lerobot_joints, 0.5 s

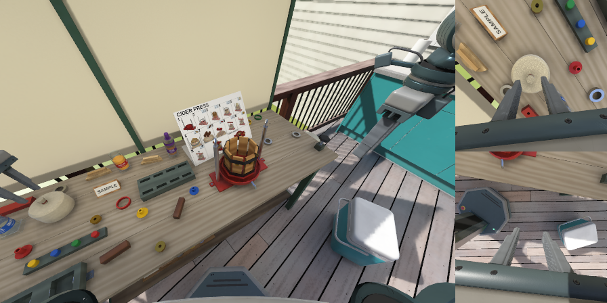R joints 121 72 -94 126 113 -104 -153, 416 -377 377, 0 0 -100, 50 -87 0, 49. L joints 97 92 -102 88 -90 84 -94, 420 727 155, 0 -1 -100, -100 0 0, 43. Torso joints 739. Base. Head -1 46. Camera 132 4 665, 69 -2 -72, -2 -100 0
{"right_j1.pos": 120.9, "right_j2.pos": 71.8, "right_j3.pos": -93.8, "right_j4.pos": 126.0, "right_j5.pos": 113.3, "right_j6.pos": -104.3, "right_j7.pos": -152.9, "right_grip.pos": 38, "left_j1.pos": 96.8, "left_j2.pos": 92.2, "left_j3.pos": -102.3, "left_j4.pos": 88.2, "left_j5.pos": -90.0, "left_j6.pos": 84.5, "left_j7.pos": -93.8, "left_grip.pos": 34, "t1.pos": 739.1, "forward.pos": 0.0, "left.pos": 0.0, "turn_left.pos": 0.0, "pan.pos": -1.1, "tilt.pos": 46.0}

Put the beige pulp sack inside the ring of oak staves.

{"right_j1.pos": 121.0, "right_j2.pos": 71.7, "right_j3.pos": -93.8, "right_j4.pos": 126.1, "right_j5.pos": 113.4, "right_j6.pos": -104.3, "right_j7.pos": -152.8, "right_grip.pos": 38, "left_j1.pos": 96.9, "left_j2.pos": 92.3, "left_j3.pos": -102.3, "left_j4.pos": 88.2, "left_j5.pos": -90.0, "left_j6.pos": 84.4, "left_j7.pos": -93.8, "left_grip.pos": 34, "t1.pos": 739.1, "forward.pos": -4.0, "left.pos": 18.9, "turn_left.pos": -1.6, "pan.pos": -1.1, "tilt.pos": 46.0}
